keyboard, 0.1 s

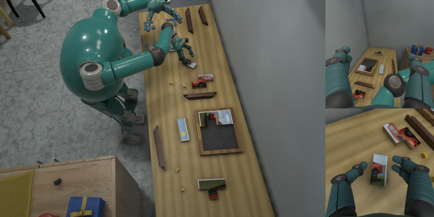R 90 1172 996, 57 70 -43, -46 -16 -87, 56, tips 0 -38 146, 12 36 147, -12 36 146. L -48 756 853, 28 15 -95, -96 6 -28, 126, tips 0 75 145, 12 -74 147, -12 -74 147. Base. Camera 1228, -6 87 48, 100 7 0

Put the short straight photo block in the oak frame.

R> f3
